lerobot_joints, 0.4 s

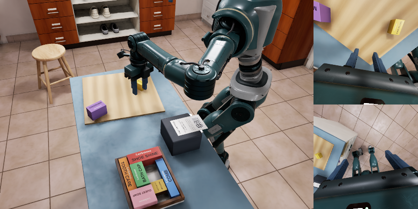R joints 122 31 -93 99 -61 99 -110, 404 -102 1165, 0 0 -100, 0 -100 0, 110. L joints 106 97 -106 124 -92 90 10, 311 417 952, 1 0 -100, -30 -95 0, 42. Torso joints 394. Base. Camera -123 1100 1560, 35 -67 -65, -88 -47 1
{"right_j1.pos": 122.0, "right_j2.pos": 31.0, "right_j3.pos": -92.6, "right_j4.pos": 98.7, "right_j5.pos": -60.6, "right_j6.pos": 99.4, "right_j7.pos": -110.4, "right_grip.pos": 100, "left_j1.pos": 105.6, "left_j2.pos": 96.9, "left_j3.pos": -106.2, "left_j4.pos": 124.3, "left_j5.pos": -92.1, "left_j6.pos": 89.8, "left_j7.pos": 10.3, "left_grip.pos": 38, "t1.pos": 394.1, "forward.pos": 0.0, "left.pos": 0.0, "turn_left.pos": 0.0}

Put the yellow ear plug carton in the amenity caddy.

{"right_j1.pos": 122.0, "right_j2.pos": 31.0, "right_j3.pos": -92.6, "right_j4.pos": 98.7, "right_j5.pos": -60.6, "right_j6.pos": 99.4, "right_j7.pos": -110.4, "right_grip.pos": 100, "left_j1.pos": 101.7, "left_j2.pos": 79.4, "left_j3.pos": -106.2, "left_j4.pos": 123.1, "left_j5.pos": -91.1, "left_j6.pos": 84.2, "left_j7.pos": 31.5, "left_grip.pos": 38, "t1.pos": 394.1, "forward.pos": 0.0, "left.pos": 0.1, "turn_left.pos": 0.0}
